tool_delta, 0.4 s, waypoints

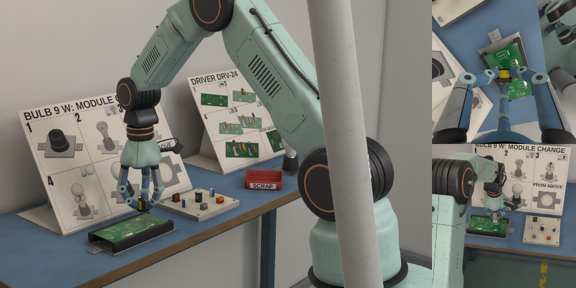R -164 535 1405, 1 100 0, -8 0 -100, 20, tips 0 -17 146, 16 9 146, -16 9 146. Camera 607, 0 27 96, 100 0 0

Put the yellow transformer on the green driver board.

R487529504500499458485t500508496i490494495m510494495
